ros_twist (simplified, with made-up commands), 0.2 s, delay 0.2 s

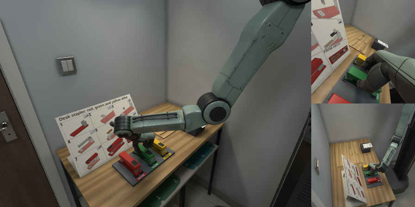R 486 240 845, 17 -2 -99, 3 -100 3, 25, tips 20 35 148, 31 80 150, 8 79 150, -13 51 68. Base. Camera -30 630 1383, 66 -63 -41, -70 -71 -2

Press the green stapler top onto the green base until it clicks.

twist: {linear: {x: -0.002, y: -0.002, z: -0.023}, angular: {x: 0.00, y: 0.00, z: 0.00}}
gripper: {position: 0.011}
thumb: {thumb_x: 0.000, thumb_y: 0.000, thumb_z: 0.000}
index: {index_x: 0.000, index_y: 0.000, index_z: 0.000}
middle: {middle_x: 0.000, middle_y: 0.000, middle_z: 0.000}
ring: {ring_x: 0.000, ring_y: 0.000, ring_z: 0.000}
cmd_vel: {linear: {x: 0.000, y: 0.000}, angular: {z: 0.00}}
